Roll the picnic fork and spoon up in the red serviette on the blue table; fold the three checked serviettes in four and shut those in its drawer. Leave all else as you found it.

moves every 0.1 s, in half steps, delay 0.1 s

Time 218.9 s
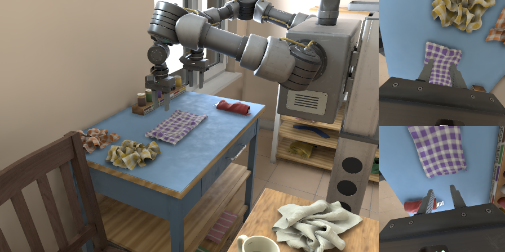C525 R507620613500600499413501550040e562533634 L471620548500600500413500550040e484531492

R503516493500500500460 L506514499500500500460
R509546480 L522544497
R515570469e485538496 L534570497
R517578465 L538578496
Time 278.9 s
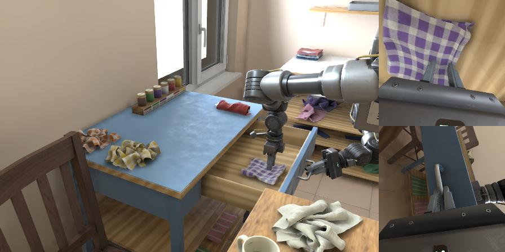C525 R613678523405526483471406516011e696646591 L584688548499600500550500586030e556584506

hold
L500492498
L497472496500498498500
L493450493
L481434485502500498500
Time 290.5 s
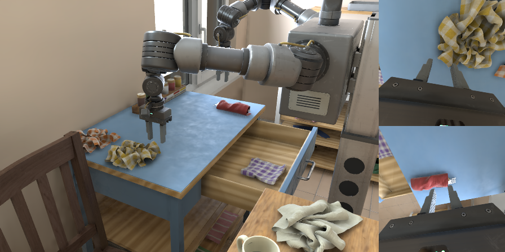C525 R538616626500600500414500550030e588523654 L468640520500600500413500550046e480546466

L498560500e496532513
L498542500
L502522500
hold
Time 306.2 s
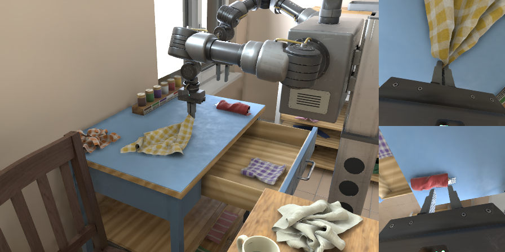C525 R538616626500600500414500550030e587523654 L501645580501600500414500550003e495552524

hold
L502500502
L500496502498500502500
R500500500 L499476494e504470501
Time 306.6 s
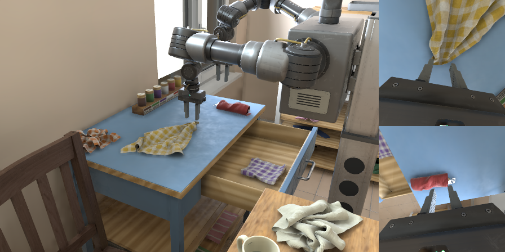C525 R538616626500600500414500550030e587523654 L501645581500600500413500550040e496553525

L498454486500500500500e498446486
R500500500 L497444482
R495502493 L496446476500500500490
R475512469 L492462451
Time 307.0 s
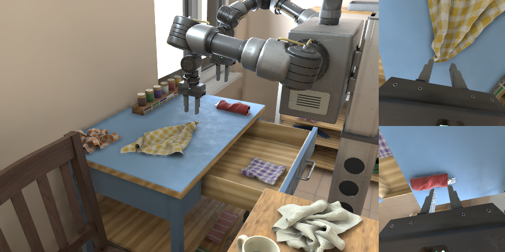C525 R538617626500600500414500550030e587523654 L501635578500600500414500550040e495544522

R455524442 L488482421
R444530426 L483490405
R441530422 L483492401
R444528426e433520435 L485490405e472484411
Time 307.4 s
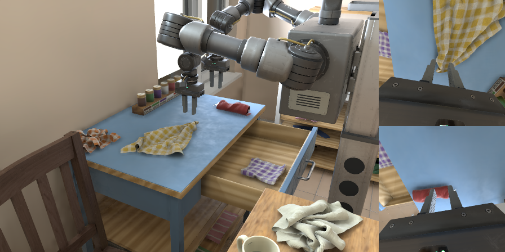C525 R528622613500600500414500550030e577527647 L498631561500600500414500550030e489540508

R446528427e439520433 L488488407e476484413
R447528429e443524432 L488488407e480488410
R444530426 L485490405e486490411
R442530426 L485492405e492486410
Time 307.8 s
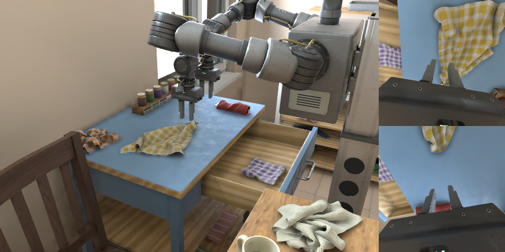C525 R518627600500600500414500550030e563532632 L496629544500600500414500550030e483537489

R449526431 L485490405e500474411
R469516458 L488488407e504474408
L489490415e507484414
R500500502 L494494446e504498445
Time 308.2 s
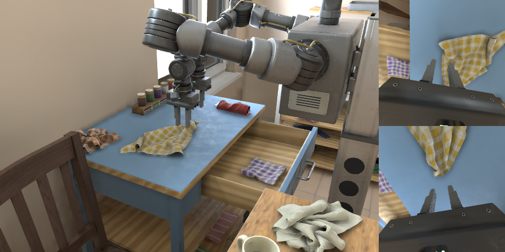C525 R507633586501600500414500550030e554537618 L492627521500600500413500550030e483533469

Le501502480
hold
hold
hold
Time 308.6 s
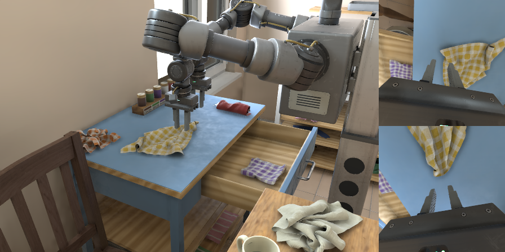C525 R508633586500600500414500550030e554537618 L491626516500600500414500550030e483533461

hold
R500518484500498500497 L500532498500500500497
R497538470 L500564498
R494548464 L497578496
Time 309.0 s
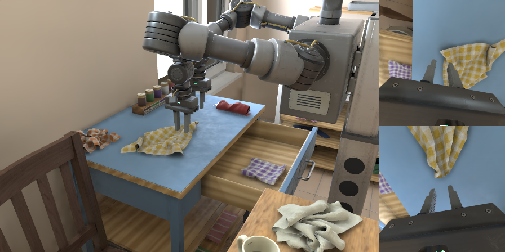C525 R508635584500600500413500550029e554538618 L492631516500600500414500550027e483534462

R495546468 L497574496
R499546480 L502562498e491540507
R501546492 L504552499e493532507
R500544500 L500546502e495530509
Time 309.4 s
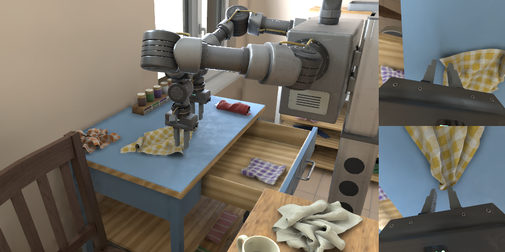C525 R507645579500600500413500550027e550546612 L491645516500600500413500550027e480545464

R500544502 L500544502e497530509
R500526500 L500526500
hold
L502498500
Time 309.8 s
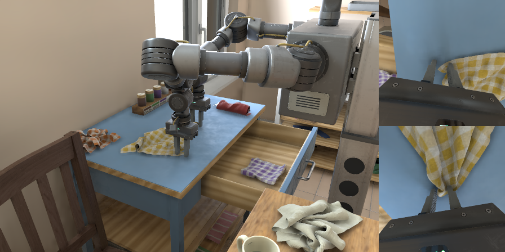C525 R507653579500600500413500550027e549553612 L491653516500600499414500550027e480551466

hold
hold
hold
hold
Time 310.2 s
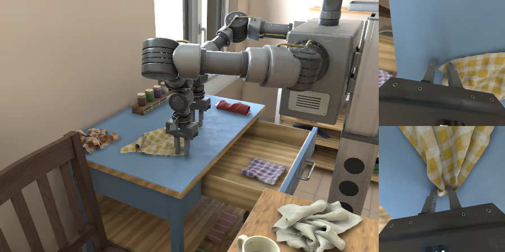C525 R507652579500600500413500550027e549553612 L491653516500600500414500550027e480551466

hold
R500502500 L500500500
L500502500
R500504500 L500504500
hold
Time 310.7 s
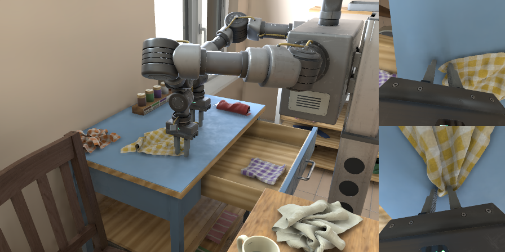C525 R507653579500600500413500550027e549553612 L491653516500600500414500550027e480551466

R502502500 L500502500
R500502500500500500495 L500502500500500500495
R500504500
R498504502500500500491 L498502502500500500493
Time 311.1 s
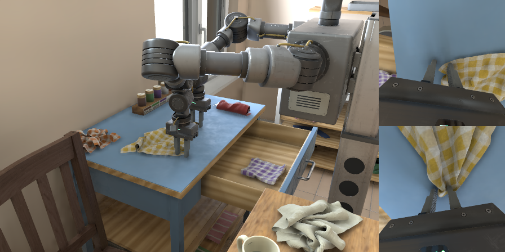C525 R507653579500600500413500550026e549553612 L491653516500600500413500550024e480551466

L498502502
R498504502500500500495 L498502502500500500495
R496504503 L496502503
R498502502500500500494 L496502503500500498494
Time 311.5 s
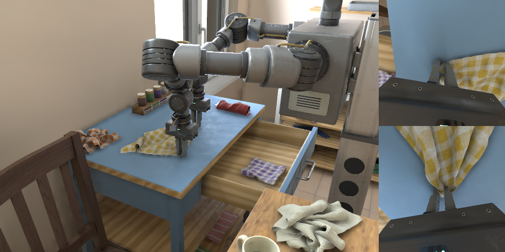C525 R506654579500600500413500550012e549554611 L491653516500600500413500550012e479551466

R496502503500500500494 L496502503500500498494
R498504500 L498504500500500500500
hold
L498502500
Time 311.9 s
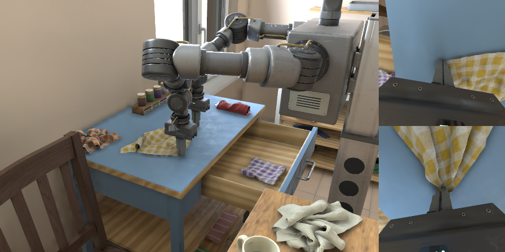C525 R506654579500600500413500550003e549554611 L491653516500600500413500550001e479552466

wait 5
R498502502
R498500502
R498500500500502500500 L498500500
R500496500 L498496500
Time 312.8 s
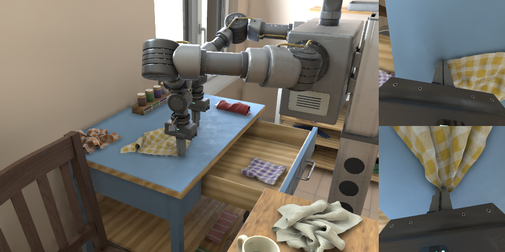C525 R506653579500600500413500550003e549554611 L491653516500600500413500550001e479552466

R500484500 L498484502
R500468500 L499470506
R502460500 L499462508
R502464500 L499462506
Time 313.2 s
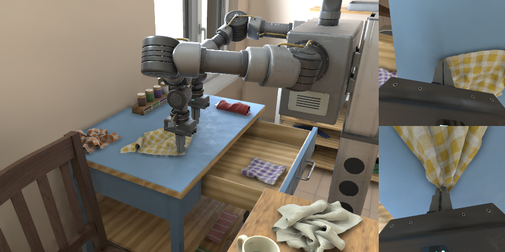C525 R506649579500600500414500550003e550551612 L490649517500600500413500550001e480549466

R500478500 L499476504
R500492500
hold
hold
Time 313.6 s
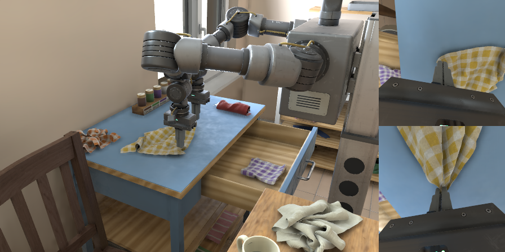C525 R506645579500600500414500550003e550548612 L490645518500600500413500550001e480546466

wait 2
L502502502500500500537
L505502503
L505502503
L505504503
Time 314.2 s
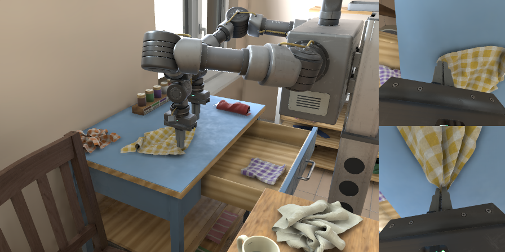C525 R506645579500600500414500550003e550548612 L490645518500600500413500550001e480546466

L505516503
L502526502
L500532500
L500530500e497514509
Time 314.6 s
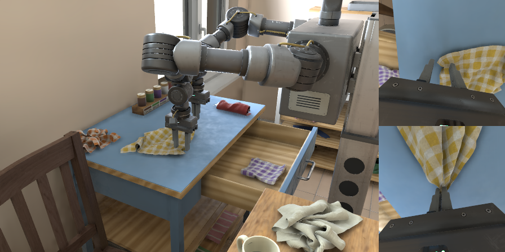C525 R506645579500600500414500550003e550548612 L491649519500600500413500550038e480549468

L500518500
L500506502
hold
hold
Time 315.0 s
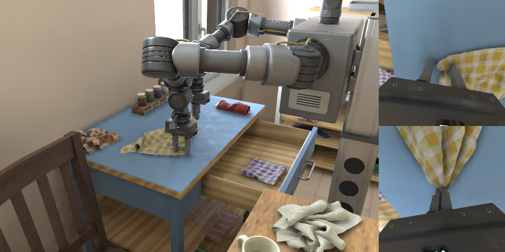C525 R506645579500600500414500550003e550548612 L491653519500600500413500550038e479551469

hold
L502500500
L502502500
L500504500
L500504500
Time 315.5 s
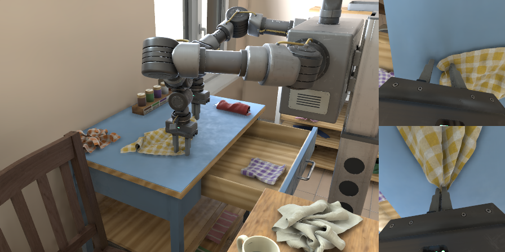C525 R506645579500600500414500550003e550548612 L491653519500600500413500550038e479551469

L500504500
L500504500500500500495
hold
L498504500500500500490
hold
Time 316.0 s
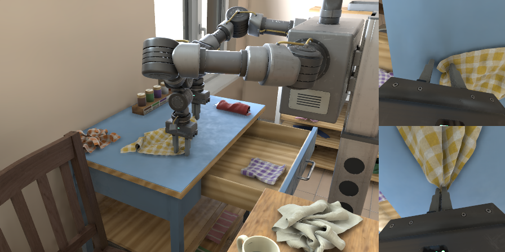C525 R506645579500600500414500550003e550548612 L491654519500600500413500550033e479551469

L500504500500500500495
hold
L500504500498500498495
L498504500
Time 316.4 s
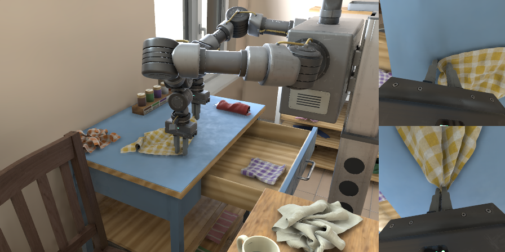C525 R506645579500600500414500550003e550548612 L490654519499600500413499550023e479551469

L500504500500500498494
L498504500
L500502500500500500494
L498504500500500500494
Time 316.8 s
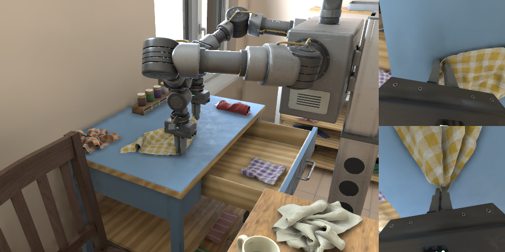C525 R506645580500600500414500550003e550548612 L490654519500600500413500550012e479551469

hold
hold
hold
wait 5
R500496502 L498486502
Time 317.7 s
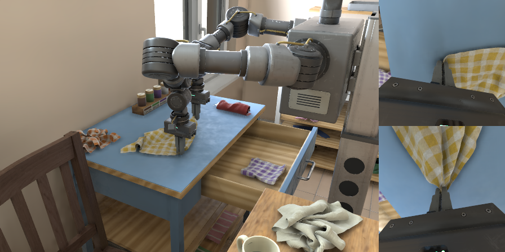C525 R506645579500600500414500550003e550548612 L490653520500600500413499550003e479551469

R501490506 L497470505
R503486508 L497460509500500500495
R505484509 L498458510
R503468520503498506500 L487450518501500504500
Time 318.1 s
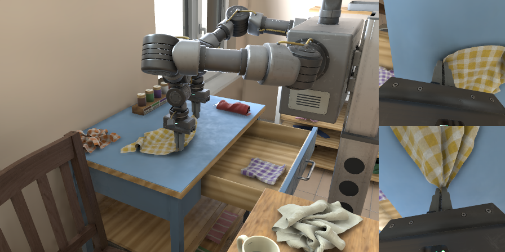C525 R506644580500600500414500550003e551546613 L489650520500600500413500550003e480548469

R500450528505498509500 L478440530505500509500
R501440532508500511500 L473434537508500511500
R503438534508502513500 L473432535506500513500
R503438534508500513500e526446524 L473434535506500513500e512452512
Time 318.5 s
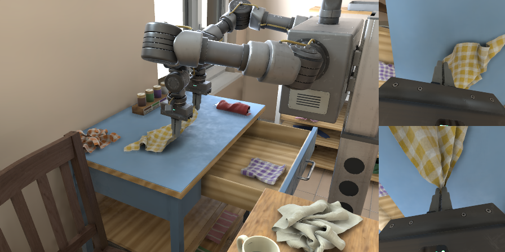C525 R506634586494600503413493550003e554539618 L485636526494600503414493550002e481540470

R501440532506500511500e527446520 L473434535506500513500e512454510
R501440532506500511500 L471434535508500511500e513458508
R499436533508500511500 L471432537508500511500
R493434531508500511500 L473430537508502513500
